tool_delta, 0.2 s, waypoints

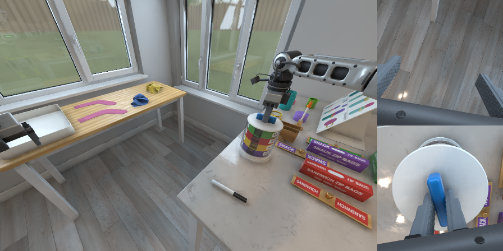R 309 300 471, 0 100 0, 58 0 81, 15. L -494 285 269, -39 88 28, 57 0 82, 106. Base. Head -17 36. Camera 1369, 0 58 81, 100 0 0

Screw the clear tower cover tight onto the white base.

R500500506500500501485 L499500500 B500500500 E500500
